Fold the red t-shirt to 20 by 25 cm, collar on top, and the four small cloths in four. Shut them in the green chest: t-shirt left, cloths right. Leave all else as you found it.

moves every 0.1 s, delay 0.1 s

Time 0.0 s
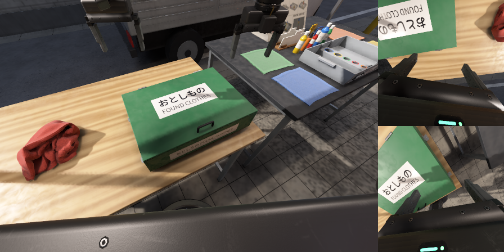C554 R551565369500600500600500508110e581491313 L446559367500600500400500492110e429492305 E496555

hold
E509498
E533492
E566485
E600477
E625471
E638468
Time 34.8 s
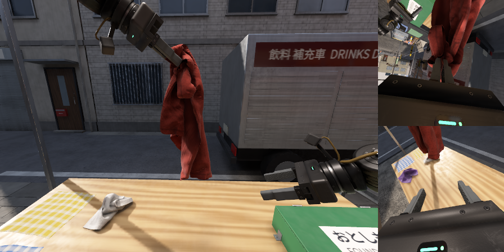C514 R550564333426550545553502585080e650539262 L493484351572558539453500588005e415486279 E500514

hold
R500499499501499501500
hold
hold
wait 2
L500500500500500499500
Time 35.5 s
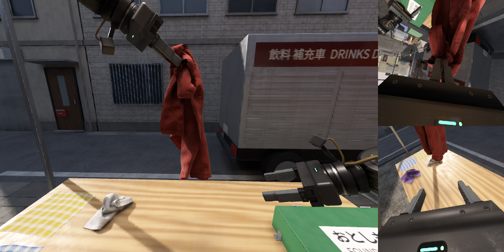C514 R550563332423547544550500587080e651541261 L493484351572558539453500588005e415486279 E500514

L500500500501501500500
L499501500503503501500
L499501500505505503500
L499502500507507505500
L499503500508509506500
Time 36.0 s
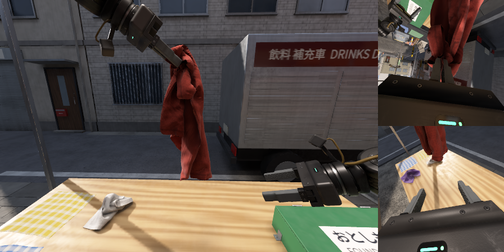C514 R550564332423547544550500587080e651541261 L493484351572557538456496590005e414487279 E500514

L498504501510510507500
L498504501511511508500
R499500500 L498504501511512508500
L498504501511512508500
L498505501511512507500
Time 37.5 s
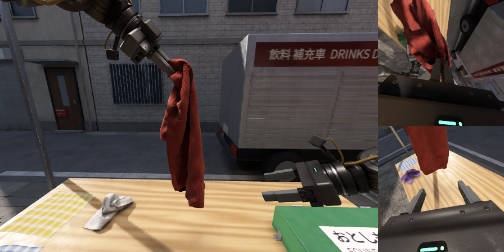C514 R550564332423547544550500587080e651541261 L490491353568567531522442578005e418485276 E500514

L498504501511512508500
L498504501511512508500
L498504500510512507500
L498504500510511507500
L498505501511511508500
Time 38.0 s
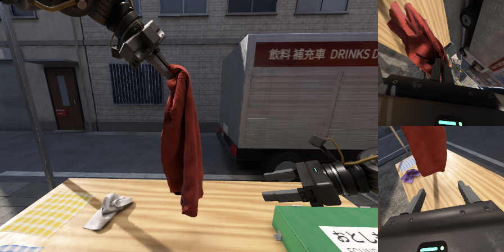C514 R550564332423547544550500587080e651541261 L489493353564570530545433559005e419484275 E500514

L499505501511512508500
L499504500511512508500
L499503500510510507500
L498503501508508506500
L498502500506507504500
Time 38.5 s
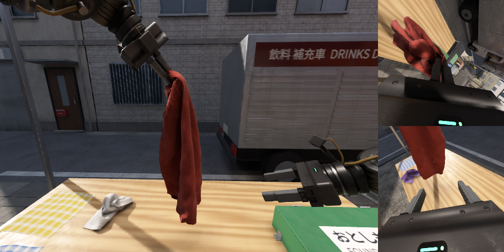C514 R550564332423547544550500587080e651541261 L489495354560573531564432536005e420483274 E500514

L499501500504505502500
L500500500502502501500
hold
L500500500
hold
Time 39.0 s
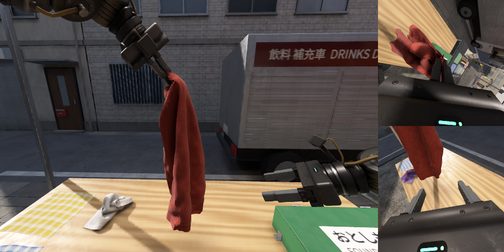C514 R550564332423547544550500587080e651541261 L488496354559574532569433527005e421482273 E500514

hold
hold
hold
hold
hold
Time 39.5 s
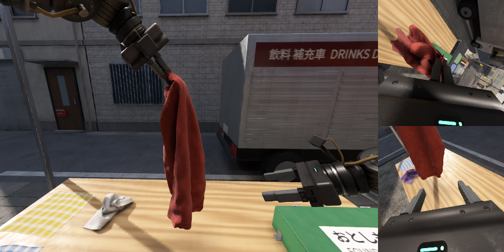C514 R550564332423547544550500587080e651541261 L488496354559574532569433527005e421482273 E500514

hold
hold
hold
hold
hold
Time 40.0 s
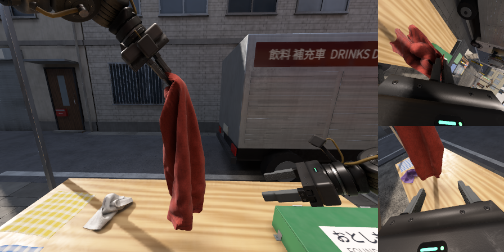C514 R550564332423547544550500587080e651541261 L488496354559574532569433527005e421482273 E500514

hold
hold
hold
hold
hold
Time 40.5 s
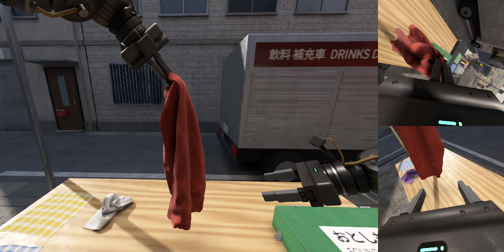C514 R550564332423547544550500587080e651541261 L488496354559574532569433527005e421482273 E500514

hold
hold
hold
L500500499501501500500
L500500499502503501500
L499500500504505502500
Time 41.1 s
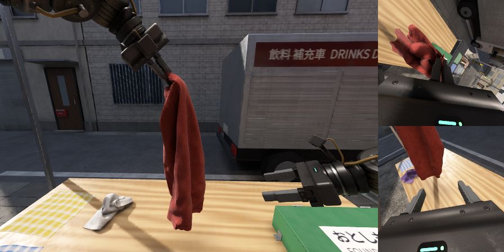C514 R550564332423547544550500587080e651541261 L488496354560574532569433526005e421482273 E500514

L499500500506508503500
L500501500508511505500
L500501500509512505500
L500501500509513505500
L500501499509513506500
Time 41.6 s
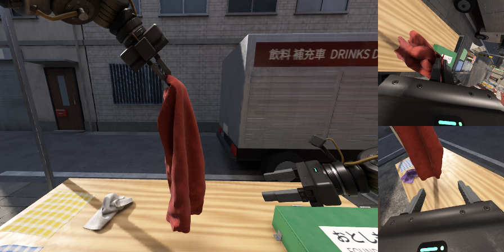C514 R550564332423547544550500587080e651541261 L488497354559574531577436506005e421482273 E500514

L499502500510514506500
L500502500510514506500
L500501500510514505500
L500501500510513505500
L500501500510513505500
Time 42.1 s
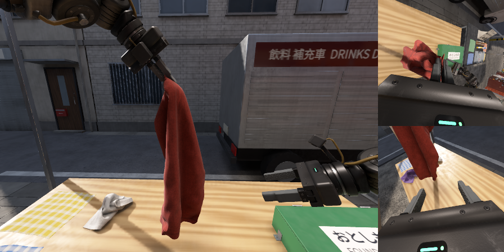C514 R550564332423547544550500587080e651541261 L488497354559575529581446477005e422482273 E500514

L500501499510513506500e501501503
L500501499510514506500
L500502499509514506500
L499502500510513506500
L499501500510513506500
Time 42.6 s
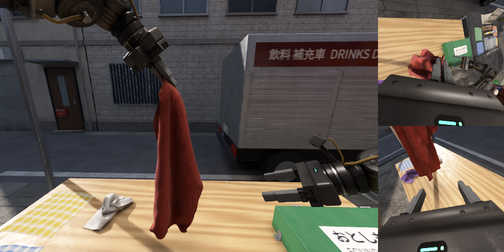C514 R550564332423547544550500587080e651541261 L488498354558576528577460450005e422483274 E500514

L499501499510514506500
L500501499510514506500
L500502500510514506500
L500501500510513505500
L500501500510514505500
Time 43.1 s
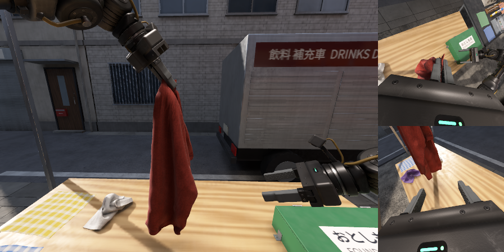C514 R550564332423547544550500587080e651541261 L488499354557577528565478427005e423482273 E500514

L499501500510514506500
L499502499509513506500
L500501499510513506500e500500502
L500501500510513506500
L500501499510514506500
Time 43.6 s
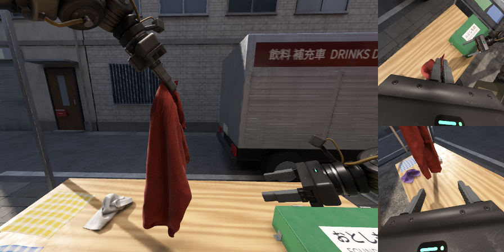C514 R550564332423547544550500587080e651541261 L488500354556578528547498412005e423482273 E500514

L499502500510514506500
L500501500510514506500
L500501500509513506500
L500501499509512505500
L500501499508511504500e499501501
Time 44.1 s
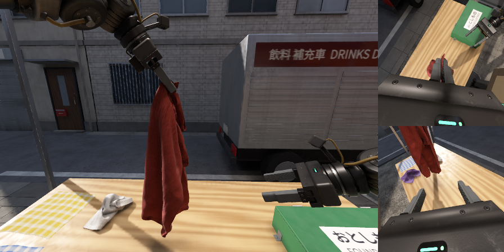C514 R550564332423547544550500587080e651541261 L488501354555579529525518405005e424482273 E500514

L499501499506508503500
L499500500504506503500
hold
hold
hold
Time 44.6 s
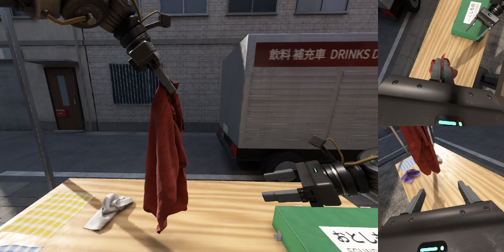C514 R550564332423547544550500587080e651541261 L488501354554579529513526404005e424482273 E500514

hold
hold
hold
hold
hold
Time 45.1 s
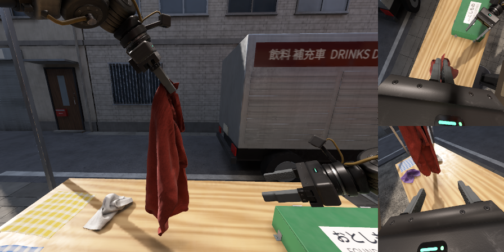C514 R550564332423547544550500587080e651541261 L488501354554579529513526404005e424482273 E500514

hold
hold
hold
hold
hold
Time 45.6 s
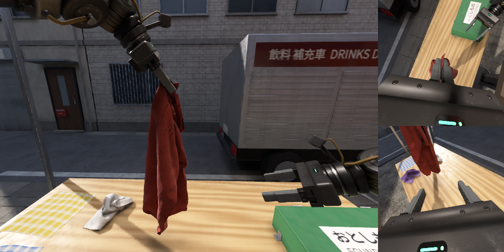C514 R550564332423547544550500587080e651541261 L488501354554579529513526404005e424482273 E500514

hold
hold
hold
hold
hold
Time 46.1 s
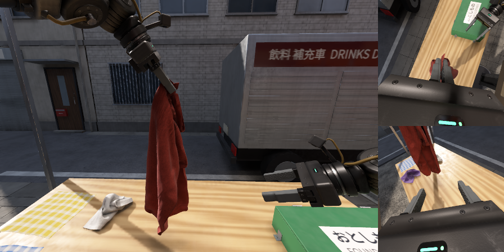C514 R550564332423547544550500587080e651541261 L488501354554579529513526404005e424482273 E500514

hold
R492497502501499502496
R483493506502497504488
R471489511503494508500e491493520
R463485514504492511488e487493527
R458483515505491512500e484496533
R458483515505491513491e481499536 L500500500
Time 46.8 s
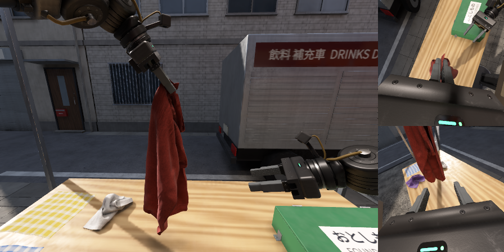C514 R540560336416537540543501590060e647539268 L488501354554579529513526404005e424482273 E500514

R457483515505491513500
R458483516505491513492
R457482516505491513500
R459483515505491513497
R468487511504493510500
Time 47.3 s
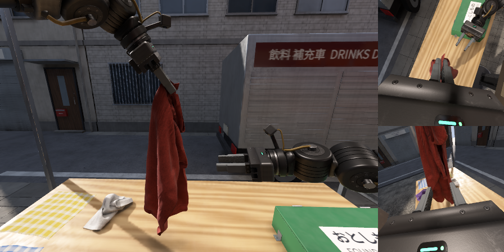C514 R518551344405515527528501596043e636540288 L488502354554579529513526404005e424482273 E500514

R480492507502496507500e484503518
R492495502e493500507
hold
hold
R500500500
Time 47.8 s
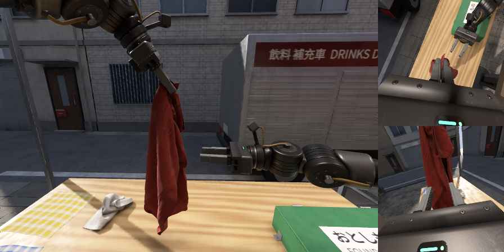C514 R509547347402504521521500598040e629542296 L488501354554579529513526404005e424482273 E500514

hold
hold
hold
hold
hold
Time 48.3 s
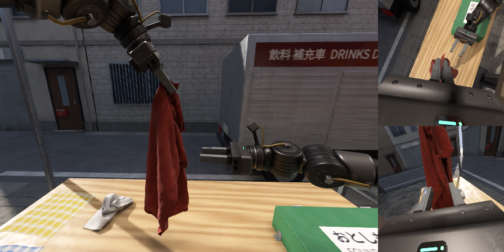C514 R509547347402504521521500598040e629542296 L488501354554579529513526404005e424482273 E500514

hold
hold
hold
R496500501501500500497
R492501502
R485501504
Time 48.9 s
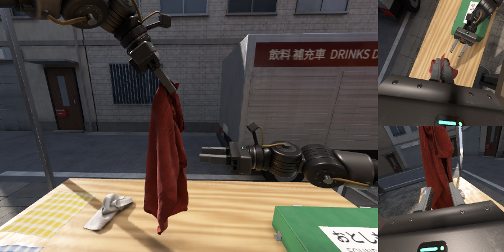C514 R508547347402504521521500598039e629542297 L488501354554579529513526404005e424482273 E500514

R481501506500500500493
R478501506
R478502505
R478501504e482497513
R480500504e482496512
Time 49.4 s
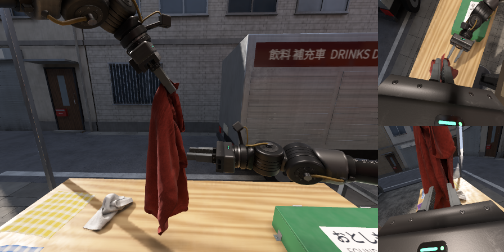C514 R498548350402504521521500598030e622541303 L488501354554579529513526404005e424482273 E500514

R484500503e486497509
R490500502e491499506
R495500501e496500503
Re498500501
hold
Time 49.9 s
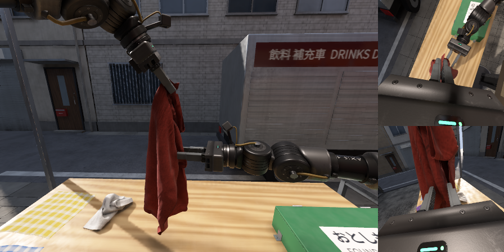C514 R492548351402504521521500598030e616540307 L488502354554579529513526404005e424482273 E500514

hold
hold
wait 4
R500500500500500500490
R500500500500500500490
R500500500500500500490
